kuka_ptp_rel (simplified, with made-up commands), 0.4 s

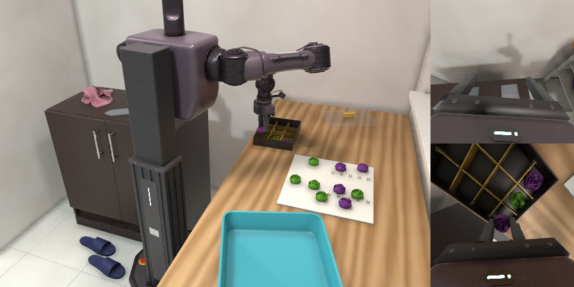R joints 92 47 -111 112 -71 -6 9, 416 -191 80, 1 0 -100, -57 -82 0, 33. L joints 11 -1 7 119 39 -79 -50, 571 345 233, 73 18 -66, 8 -98 -18, 110. Torso joints 737. Base. Camera -956 -776 809, 75 46 -48, 51 -86 -2

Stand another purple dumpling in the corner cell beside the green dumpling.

R: PTP_REL {A1 -3.04, A2 -0.76, A3 -1.20, A4 -2.27, A5 2.83, A6 -2.30, A7 -1.71}
R: GRIP(32.2)
